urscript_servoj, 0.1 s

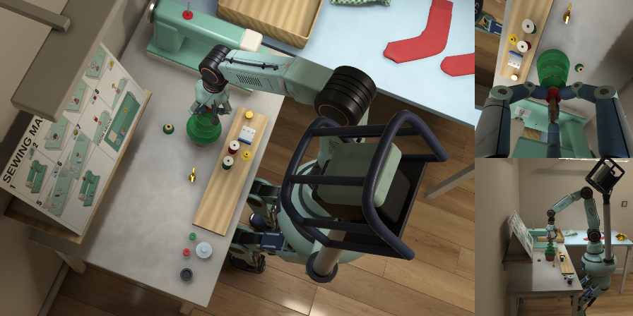R joints 12 0 120 3 50 -10, 351 -75 211, 1 0 -100, 100 -7 1, 19, tips 0 -19 132, 15 8 131, -15 8 132. Torso joints 227. Base. Camera 233 579 1637, -1 -36 -93, -93 -35 14
servoj([0.2116, 0.0015, 2.0922, 0.0484, 0.8736, -0.1670])
rq_move(220)
set_thumb([0.000, -0.019, 0.132])
set_index([0.015, 0.008, 0.131])
set_middle([-0.015, 0.008, 0.132])
set_torso([0.227])
set_base([0.000, 0.000, 0.0000])

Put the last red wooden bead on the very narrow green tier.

servoj([0.2117, 0.0001, 2.0906, 0.0485, 0.8770, -0.1670])
rq_move(217)
set_thumb([0.000, -0.021, 0.132])
set_index([0.017, 0.009, 0.131])
set_middle([-0.017, 0.009, 0.132])
